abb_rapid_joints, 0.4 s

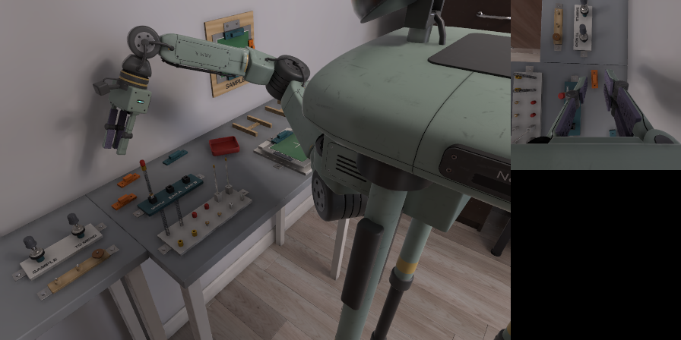R joints 36 106 -69 94 -60 81 -30, 709 237 171, 3 49 -87, 100 6 7, 28. Torso joints 608. Base. Camera -14 483 567, 58 -57 -58, -71 -70 -3
MoveAbsJ [35.7,106.4,-69.5,93.5,-60.3,81.1,-29.8], vmax, fine, tool0;
g_MoveTo 28.3;
Set_torso [607.9];
Set_base [0.0,0.0,0.0];

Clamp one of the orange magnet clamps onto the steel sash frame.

MoveAbsJ [34.1,96.9,-75.3,95.5,-63.0,74.6,-32.8], vmax, fine, tool0;
Set_base [-0.1,-0.1,0.0];
